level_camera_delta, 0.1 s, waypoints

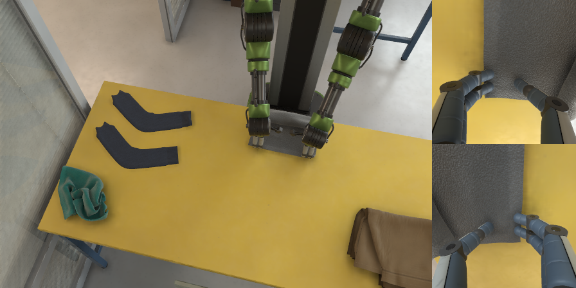R 130 1508 830, 0 100 0, -23 0 -97, 32, tips 0 -25 145, 12 23 146, -12 24 146. L 323 1508 783, 0 100 0, 23 0 97, 32, tips 0 25 145, 12 -24 146, -12 -24 146. Base. Camera 2328, -3 88 47, 100 3 0

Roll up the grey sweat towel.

R500502503501500500501t500500501i500501501m500501500 L501502502500500500501t500501500i500500500m500500500 B500500500
